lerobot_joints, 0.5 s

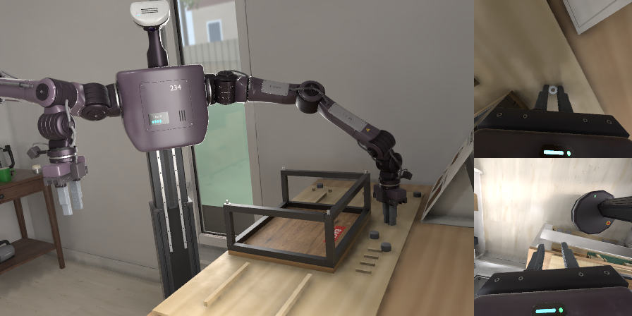R joints 129 66 -128 118 -81 12 80, 410 -311 274, 0 0 -100, -85 52 0, 34. L joints 71 64 -124 40 -45 30 -5, 390 669 21, 0 0 -100, 100 5 0, 17. Torso joints 857. Base. Camera 1460 -205 564, -93 30 -21, 33 94 -9
{"right_j1.pos": 129.2, "right_j2.pos": 65.8, "right_j3.pos": -128.2, "right_j4.pos": 118.2, "right_j5.pos": -81.2, "right_j6.pos": 12.2, "right_j7.pos": 79.7, "right_grip.pos": 31, "left_j1.pos": 71.4, "left_j2.pos": 63.7, "left_j3.pos": -124.4, "left_j4.pos": 40.3, "left_j5.pos": -45.3, "left_j6.pos": 29.8, "left_j7.pos": -5.4, "left_grip.pos": 16, "t1.pos": 856.9, "forward.pos": 0.0, "left.pos": 0.0, "turn_left.pos": 0.0}

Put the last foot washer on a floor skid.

{"right_j1.pos": 129.3, "right_j2.pos": 66.0, "right_j3.pos": -128.2, "right_j4.pos": 118.3, "right_j5.pos": -81.3, "right_j6.pos": 12.2, "right_j7.pos": 79.6, "right_grip.pos": 31, "left_j1.pos": 82.3, "left_j2.pos": 69.9, "left_j3.pos": -124.8, "left_j4.pos": 48.1, "left_j5.pos": -54.4, "left_j6.pos": 24.4, "left_j7.pos": -10.2, "left_grip.pos": 14, "t1.pos": 856.9, "forward.pos": 0.0, "left.pos": 0.1, "turn_left.pos": 0.0}
